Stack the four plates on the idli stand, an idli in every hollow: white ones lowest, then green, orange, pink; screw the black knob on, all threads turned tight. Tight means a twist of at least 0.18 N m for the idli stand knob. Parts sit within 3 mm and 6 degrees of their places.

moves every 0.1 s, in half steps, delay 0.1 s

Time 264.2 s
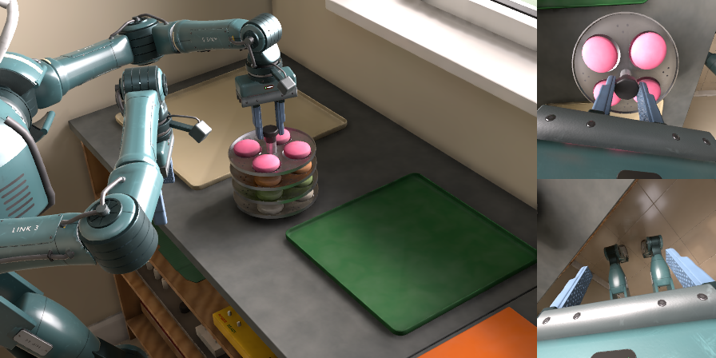C534 R436711553500600500498500400110e433671480 L478726627499600500401499484032e416687666

L500500500499606496500
L500500500499602496500
L500500500497584495500
L500500500497566495500
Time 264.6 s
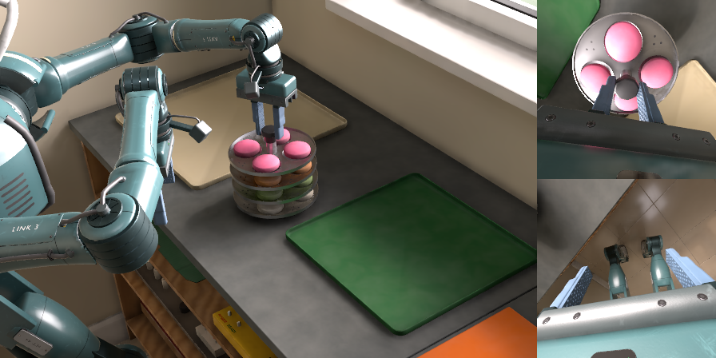C534 R436711553500600500498499400110e433670480 L478726627499600501419498559032e416686666

L500500500497556497500
L500500500497554497500
L500500500497556497500
L500500500499552498500
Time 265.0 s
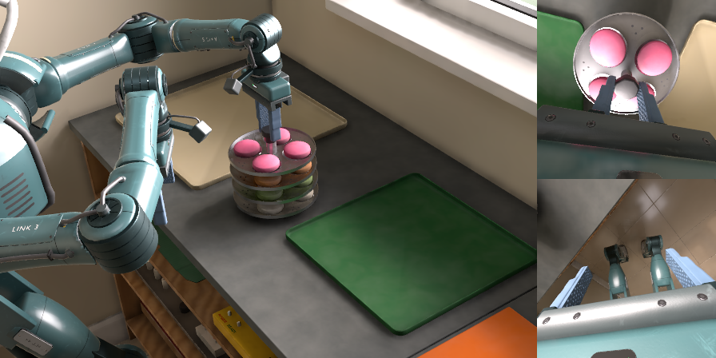C534 R436711553500600500498500400110e433670480 L478726627499600500459499591032e416686666

L500500500499532498500
hold
hold
L500498500498502499528
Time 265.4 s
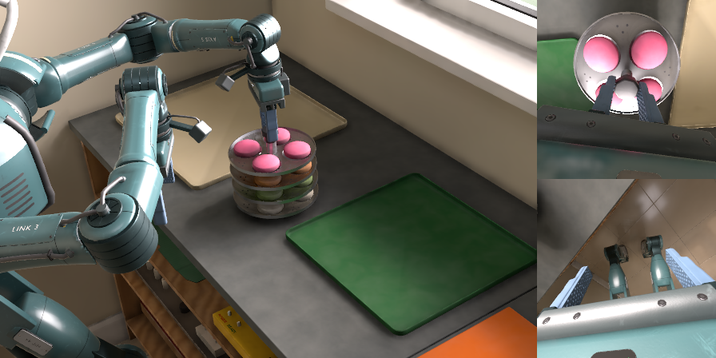C534 R436711553500600500498500400110e433670480 L478726627500600500477500597032e416686667

hold
hold
hold
hold
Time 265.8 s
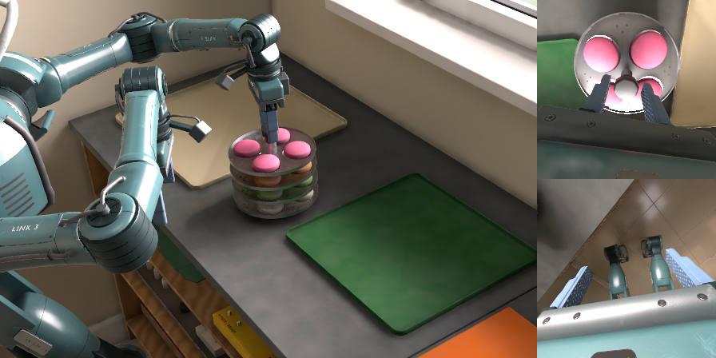C534 R436711553500600499498499400110e433670480 L478726627500600500477500597055e415686667

hold
L500498500
L498480499
L490458499
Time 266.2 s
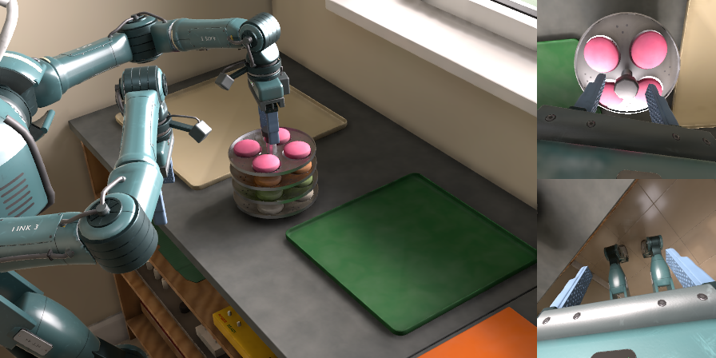C534 R436711554500600499498499400110e433670480 L478724627500600500477500597060e415685667

L460450493
L428452491e464474532
L408466489e452474541
L404482488499500502500e450484538
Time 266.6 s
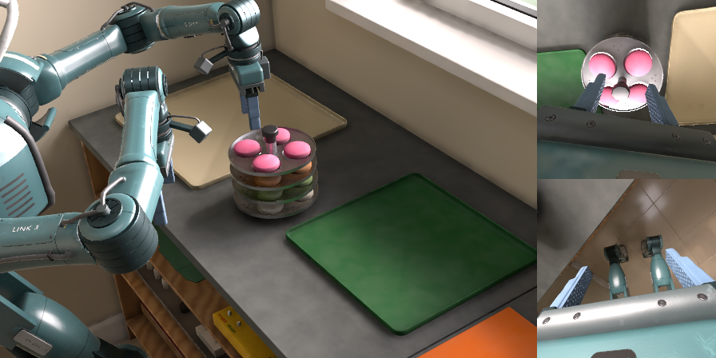C534 R436711553500600500498500400110e433671480 L467715626501600500477500597060e412682670

L418494488
L440496492
L470498496
L490500499
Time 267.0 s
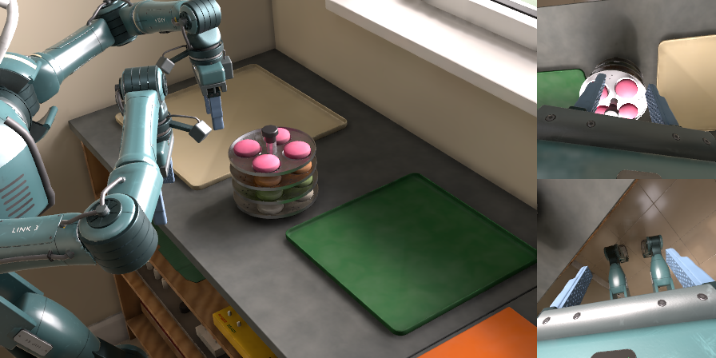C534 R436711553500600500498500400110e433671480 L451713624500600500477500597060e402680678

hold
hold
hold
hold
